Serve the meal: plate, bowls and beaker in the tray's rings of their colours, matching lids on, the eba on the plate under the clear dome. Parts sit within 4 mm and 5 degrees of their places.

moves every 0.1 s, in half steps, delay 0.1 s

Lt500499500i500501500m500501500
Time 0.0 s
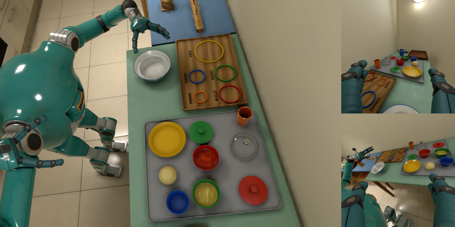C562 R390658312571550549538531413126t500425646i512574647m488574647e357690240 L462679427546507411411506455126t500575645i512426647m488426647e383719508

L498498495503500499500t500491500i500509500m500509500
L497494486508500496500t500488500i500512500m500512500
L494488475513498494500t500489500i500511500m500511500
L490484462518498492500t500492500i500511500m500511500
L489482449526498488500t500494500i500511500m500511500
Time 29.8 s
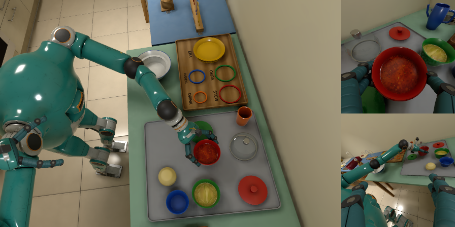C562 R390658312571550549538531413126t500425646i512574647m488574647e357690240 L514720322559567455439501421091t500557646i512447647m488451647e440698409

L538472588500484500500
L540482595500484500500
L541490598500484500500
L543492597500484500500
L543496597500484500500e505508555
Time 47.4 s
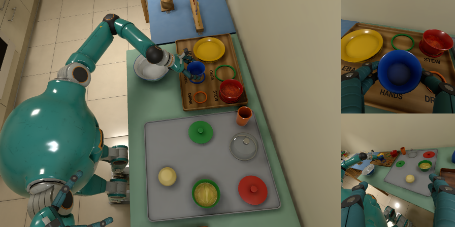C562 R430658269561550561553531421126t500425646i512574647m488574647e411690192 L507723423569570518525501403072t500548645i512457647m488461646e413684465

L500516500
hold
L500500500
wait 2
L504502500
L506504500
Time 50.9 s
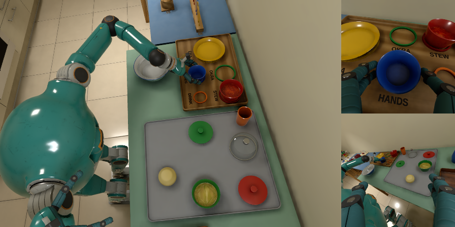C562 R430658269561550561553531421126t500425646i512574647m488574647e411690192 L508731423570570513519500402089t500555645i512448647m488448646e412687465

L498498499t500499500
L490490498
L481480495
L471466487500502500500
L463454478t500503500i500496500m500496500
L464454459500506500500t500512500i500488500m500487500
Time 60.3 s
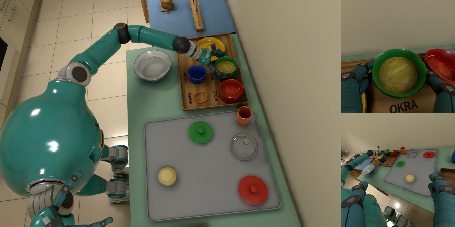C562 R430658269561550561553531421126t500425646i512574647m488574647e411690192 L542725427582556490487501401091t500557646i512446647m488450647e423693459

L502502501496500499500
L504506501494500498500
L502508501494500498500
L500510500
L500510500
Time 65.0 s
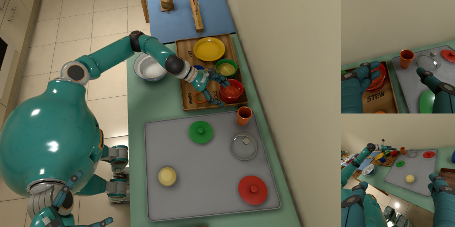C562 R430658269561550561553531421126t500425646i512574647m488574647e411690192 L533704373579557477472500404079t500549646i512452647m488452647e443693444

L516518461500504500500
L525526477
L526528488
L519520494
L510510497
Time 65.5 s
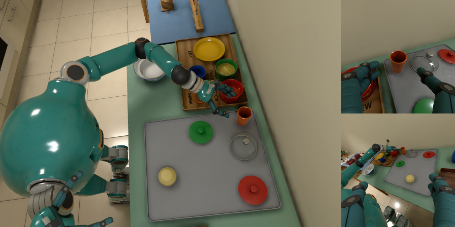C562 R430658269561550561553531421126t500425646i512574647m488574647e411690192 L539710365578557475470500405080t500549646i512452647m488452647e449697436

L503504499
hold
hold
L507506498
L517516495
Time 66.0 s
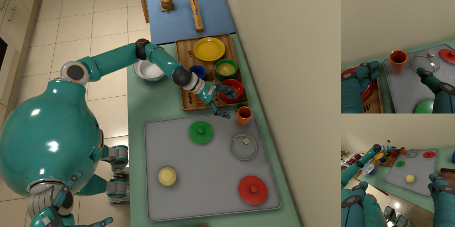C562 R430658269561550561553531421126t500425646i512574647m488574647e411690192 L540711365579557475470500405080t500549646i512452647m488452647e449698435

L529528489
L537536486
L539540487
L538540489
L531534490500500500500
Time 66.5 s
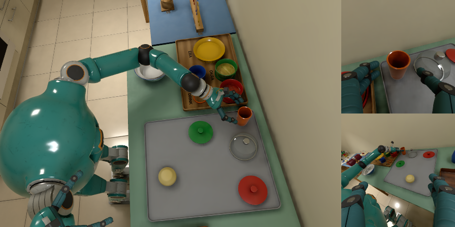C562 R430658269561550561553531421126t500425646i512574647m488574647e411690192 L549720362578557475470500405080t500549646i512452647m488452647e452702428

L524526492t500496500i500504500m500504500
L520520492t500488500i500512500m500512500
L515516495i500512500
L508508496t500492500i500512500m500512500
Lt500489500i500511500m500511500
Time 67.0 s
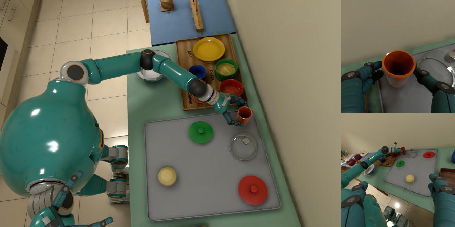C562 R430658269561550561553531421126t500425646i512574647m488574647e411690192 L554725360578557475470500405057t500538646i512464647m488464647e454704424

Lt500496499i500502499m500503499
Lt500493498i500504499m500504499
Lt500490497i500507498m500507498
Lt500490498i500509499
Lt500490499i500510499m500509499
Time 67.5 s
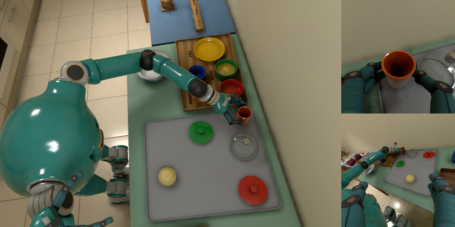C562 R430658269561550561553531421126t500425646i512574647m488574647e411690192 L554725360578557475470500405049t500533645i512467646m488468646e454704424

Lt500490498
L500500500t500489498
hold
L500498500
L500488500
L499476502
L490468509
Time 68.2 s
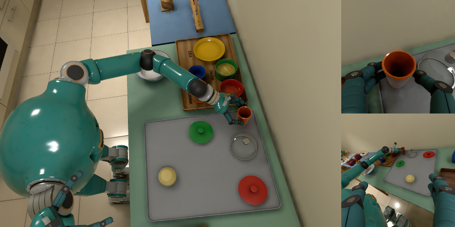C562 R430658269561550561553531421126t500425646i512574647m488574647e411690192 L554724360578557475470501405049t500534645i512468647m488468647e454703424

L479466518500502500500
L461470530
L446478542500504500500
L434484552
L427484559499504502500
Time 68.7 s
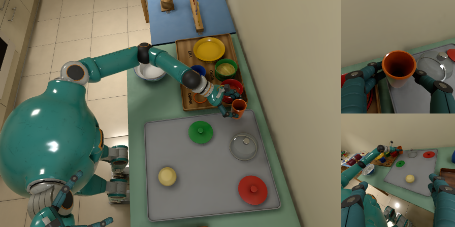C562 R430658269561550561553531421126t500425646i512574647m488574647e411690192 L544716368578557474468501405049t500534645i512468647m488468647e447699437

L422488561499506502500
L422492561500506500500e426470579
L422498561500504500500
L423504559500504500500
L431506554500504500500
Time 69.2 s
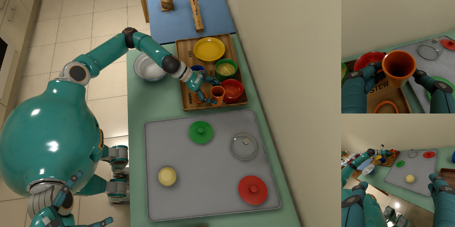C562 R430658269561550561553531421126t500425646i512574647m488574647e411690192 L523714384577557471464500407048t500534645i512468647m488468647e427692457

L442506547500504500500
L458514534499504502500
L471522521
L485524512
L496522505
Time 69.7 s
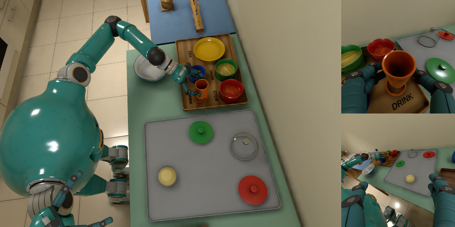C562 R430658269561550561553531421126t500425646i512574647m488574647e411690192 L511718393576557468462500408048t500534645i512468647m488468647e414686464

L499514502
hold
hold
hold
L500502500
L500506500
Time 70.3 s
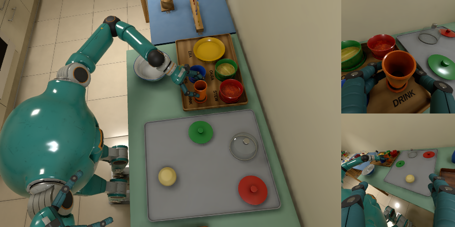C562 R430658269561550561553531421126t500425646i512574647m488574647e411690192 L511720393576557468462500408048t500534645i512468647m488468647e413687464

L500510500
L500512500
L500512500
L499510502
L499510502
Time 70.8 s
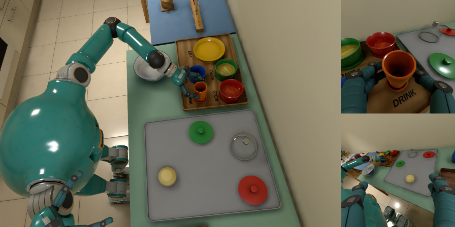C562 R430658269561550561553531421126t500425646i512574647m488574647e411690192 L511723394576557468461500408048t500534645i512468647m488468647e413689464

L500508500
L500506500
L500504500
L500504500
L500506500
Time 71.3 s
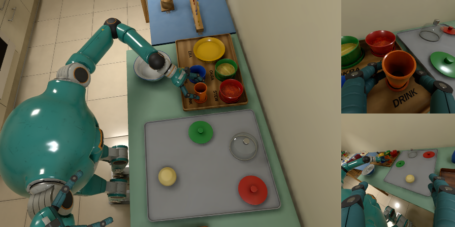C562 R430658269561550561553531421126t500425646i512574647m488574647e411690192 L511725393576557468461500408048t500534645i512468647m488468647e413690464

L499508502
L500500500
hold
L500500500
hold
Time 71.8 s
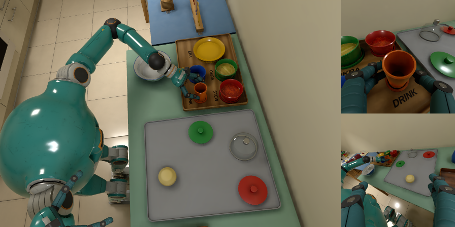C562 R430658269561550561553531421126t500425646i512574647m488574647e411690192 L511725393576557468462500408048t500534645i512468647m488468647e413690464

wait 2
L500500500500498500500t500494499i500505499m500504499
L500500500500496500500t500499500i500501500m500501500
L500500500500494500500t500501500i500499500m500499500
L500500500500494500500t500502500i500497500m500497500
Lt500503500i500496500m500496500
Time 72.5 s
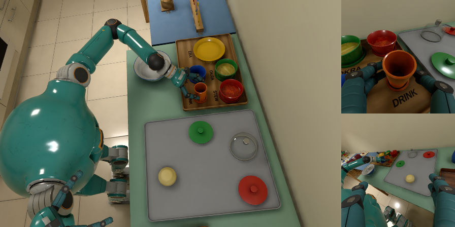C562 R430658269561550561553531421126t500425646i512574647m488574647e411690192 L511725394577557471465500406052t500536646i512466647m488467647e414691464

Lt500507500i500493500m500492500
Lt500508500i500491500m500491500
hold
Lm500496500
L498498499
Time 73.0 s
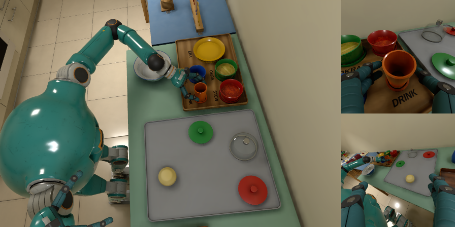C562 R430658269561550561553531421126t500425646i512574647m488574647e411690192 L511725394577557472465500406070t500544646i512457647m488457647e414691464

L490490503
L480480508
L467464514
L458454516
L457450512
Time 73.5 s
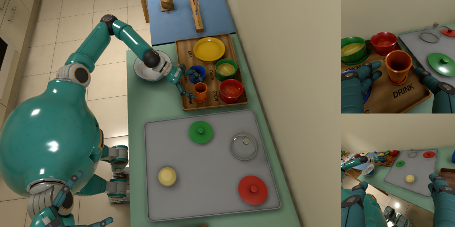C562 R430658269561550561553531421126t500425646i512574647m488574647e411690192 L504718396577557472465500406070t500544646i512456647m488457647e408682467

L465454502503502499500t500496500i500504500m500504500
L483462481503504499500t500488500i500512500m500512500
L500472460503504499500t500488500i500512500m500512500
L519482437503506497500t500489500i500512500m500511500
L533490421506508496500t500496499i500503499m500503499
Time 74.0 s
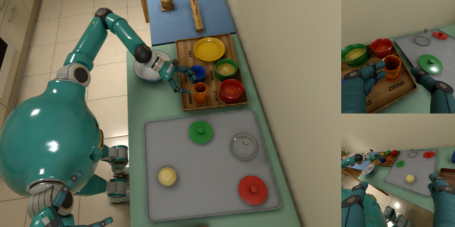C562 R430658269561550561553531421126t500425646i512574647m488574647e411690192 L500709391577557471463502407049t500534646i512467647m488467647e407677467

L542492409508510496500t500497500i500503500m500503500
L543490401508510496500t500497500i500502500m500502500
L542492398506510496500t500493499i500505500m500506500
L542494398506510496500t500499500i500501500m500501500
L544496399508510496500t500502500
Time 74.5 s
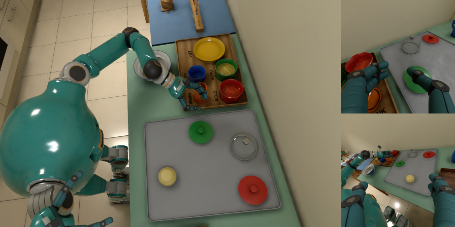C562 R430658269561550561553531421126t500425646i512574647m488574647e411690192 L511707365576556467455509411036t500526645i512472646m488473647e434694451

L544496399508510495500i500499500
L544500399507510494500
L544504399506510496500
L543510401506510496500
L543512401506510496500
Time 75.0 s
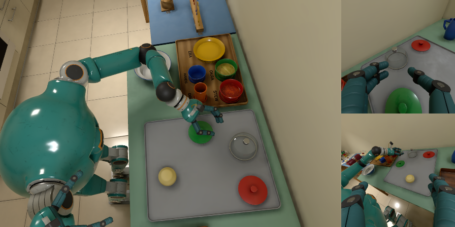C562 R430658269561550561553531421126t500425646i512574647m488574647e411690192 L525707335575556464447518417040t500529645i512472646m488472647e456698423

L543514401507510494500
L541516400507510494500
L541518400506510496500
L543518401506510496500
L541518404504510495500
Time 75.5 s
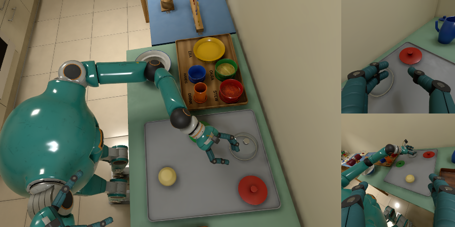C562 R430658269561550561553531421126t500425646i512574647m488574647e411690192 L536712308573555461440525424040t500529645i512472646m488472647e464696398

L539518410504510495500
L537522428504508495500
L533524446503504497500
L527526467501502498500
L518522485
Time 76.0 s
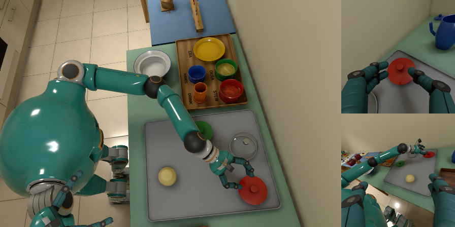C562 R430658269561550561553531421126t500425646i512574647m488574647e411690192 L546718291573555458437530429040t500529645i512472646m488472647e464694378

L510514497
hold
hold
hold
L505508498
L511518493
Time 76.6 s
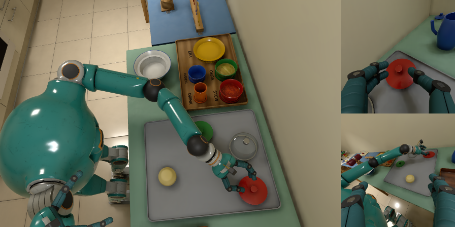C562 R430658269561550561553531421126t500425646i512574647m488574647e411690192 L547720290573554458437530429040t500529645i512472646m488472647e464695376

L519530490
L522534487502502501500
L523534485
L520530486t500497500i500504500m500504500
L516524491t500489500i500512500m500512500
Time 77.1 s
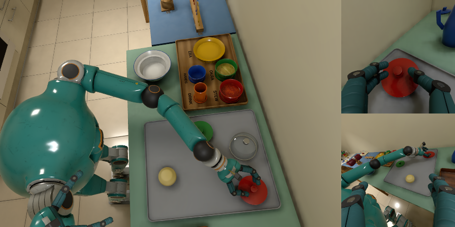C562 R430658269561550561553531421126t500425646i512574647m488574647e411690192 L552727287572555458436530429040t500529645i512472646m488472647e462696370

L511516493t500489500m500512500
L506508496t500489500i500511500m500511500
Lt500498499i500501499m500502499
Lt500497498i500502498m500503498
Lt500493497i500504498m500506497
Lt500492497
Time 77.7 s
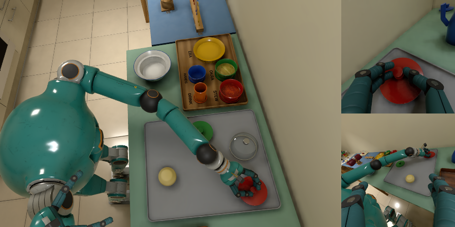C562 R430658269561550561553531421126t500425646i512574647m488574647e411690192 L554730286572555458436530429017t500518644i512484645m488483646e461696365

Lt500491497i500505499m500508498
Li500504499m500509497
Lt500492497i500504499m500510497
Lt500492497m500511496
Lm500512496
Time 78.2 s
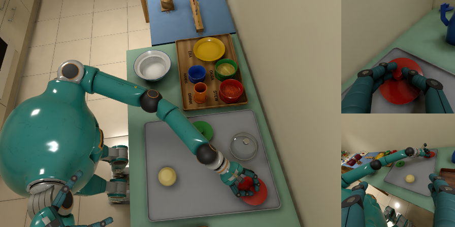C562 R430658269561550561553531421126t500425646i512574647m488574647e411690192 L554730286572555458436530429011t500515644i512491644m488483646e461696365

L500498500t500491497i500502499
L502486501i500501500
L500470504
L499450515500496500500
L498436529500492500500
L497422548500490500500t500491497i500501500m500513496
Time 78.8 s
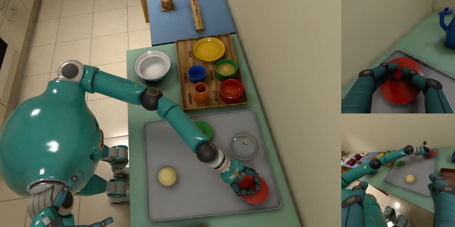C562 R430658269561550561553531421126t500425646i512574647m488574647e411690192 L554723288573555459437530428010t500515644i512492644m488482646e463692369

L495422566500486500500
L494434585500484500500
L493452595500484500500i500501500m500515496
L493470606500484500500
L494484609500484500500e495510588
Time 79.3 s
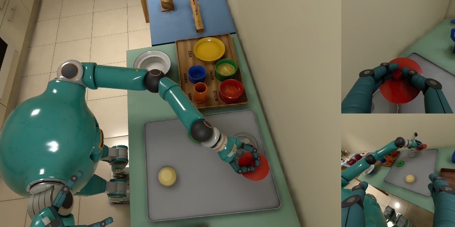C562 R430658269561550561553531421126t500425646i512574647m488574647e411690192 L552706309578555469448530420009t500515644i512493644m488482647e466688390

L494492611500484500500
L492498610499484502500t500490496i500501499m500515494
L494500611499484502500
L494504611500486500500
L492508610500486500500
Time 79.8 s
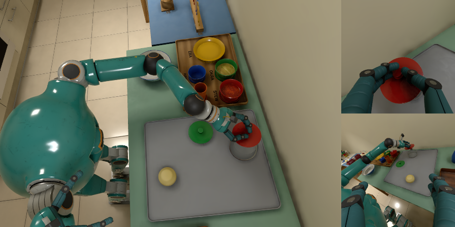C562 R430658269561550561553531421126t500425646i512574647m488574647e411690192 L550705339581555481460529413009t500515645i512495643m488483647e462690413

L492512610502484501500
L494512609502484501500
L494512609500484500500
L494512611500484500500
L492512608500484500500
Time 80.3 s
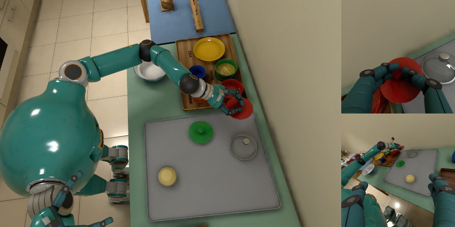C562 R430658269561550561553531421126t500425646i512574647m488574647e411690192 L548708369583555493472530409009t500515645i512495643m488483647e452691432

L493512602500486500500
L495512590500488500500
L495516571500490500500
L497520548500492500500
L499524527
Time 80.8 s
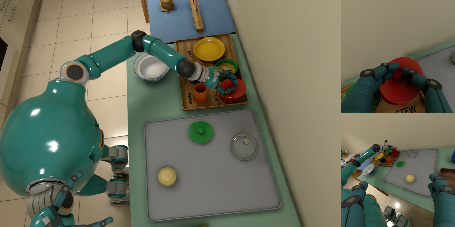C562 R430658269561550561553531421126t500425646i512574647m488574647e411690192 L546712393584555502483530406009t500515644i512495643m488483647e444692443

L498524510
L499518502
hold
hold
hold
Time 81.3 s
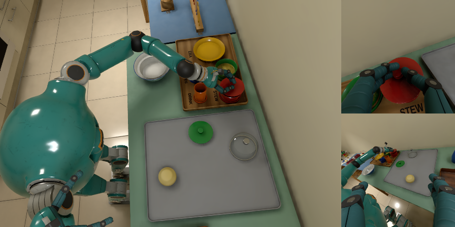C562 R430658269561550561553531421126t500425646i512574647m488574647e411690192 L546716395584555503484530406009t500515645i512495643m488483647e443693444

L499502497504500501500t500490497i500500501m500516494
L500506496508500501500
L500508496511500500500
L499506497
L498504499
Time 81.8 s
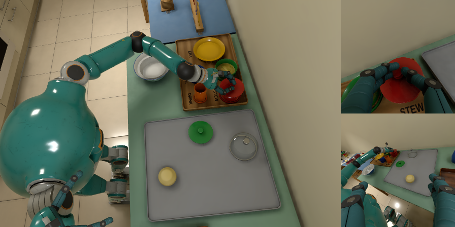C562 R430658269561550561553531421126t500425646i512574647m488574647e411690192 L546717394584555506484535408009t500515645i512495644m488483647e444694443

L500506500
L500508500
L500508500
L500506500
L500504500
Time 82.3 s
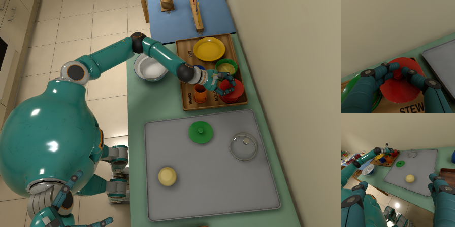C562 R430658269561550561553531421126t500425646i512574647m488574647e411690192 L546719394584555506484535408009t500515645i512495644m488483647e444695442

L499504502
L499506502
L500508500
L500500500
hold
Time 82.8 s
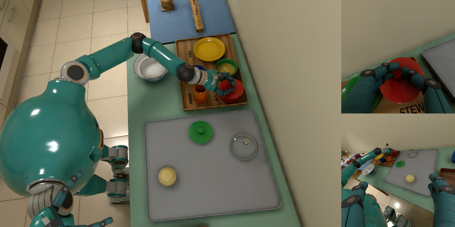C562 R430658269561550561553531421126t500425646i512574647m488574647e411690192 L546719394584554506484535408008t500514645i512495644m488483647e443695443

hold
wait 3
L500500500500502500500t500495498m500510497
L500500500500504500500t500499500m500501500
L499498502500506500500t500501500i500499500m500499500
L500498500500506500500t500503500i500497500m500498500
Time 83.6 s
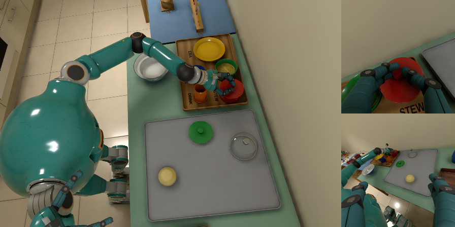C562 R430658269561550561553531421126t500425646i512574647m488574647e411690192 L546719394584555505483535408009t500515645i512495644m488482648e443694443

L500494500500506500500t500504499i500495500m500497499
L500492500500506500500t500507500i500489501m500494499
Lt500508500i500486502m500494499
L500498500500502500500i500488502m500497499
Li500492502
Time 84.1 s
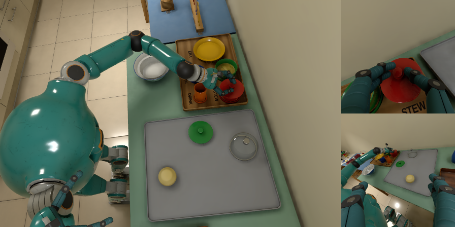C562 R430658269561550561553531421126t500425646i512574647m488574647e411690192 L545718394584555501478535409027t500524645i512482645m488475647e442693444

Li500495501
L500498500i500497501
L494490500
L483478500
L467462496
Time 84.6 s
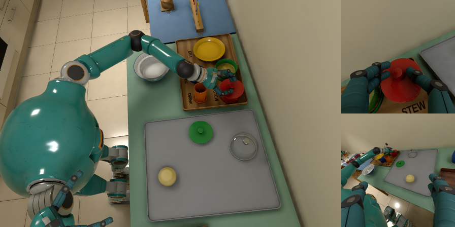C562 R430658269561550561553531421126t500425646i512574647m488574647e411690192 L545716394584555501478535409033t500526645i512476647m488475646e441692445

L455454490500504500500t500504500i500496500m500497500
L445458476499510502500
L438470460497516501500
L431486443497522501500t500501500
L427498433497528503500
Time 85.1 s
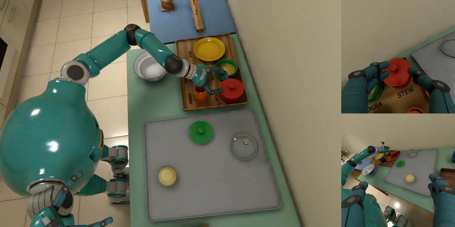C562 R430658269561550561553531421126t500425646i512574647m488574647e411690192 L531707387583555493470534411039t500529645i512472647m488473646e437687450

L424506427497532503500
L424512427497532503500
L425518426499532504500
L428522429499530504500
L433526433497528503500
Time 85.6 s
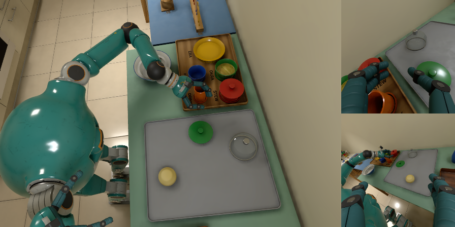C562 R430658269561550561553531421126t500425646i512574647m488574647e411690192 L511710367576557469445531422040t500529645i512472647m488472646e435689452

L442526443497526503500e501510496
L462526454499520502500
L483526464499514502500
L499528474
L507524486
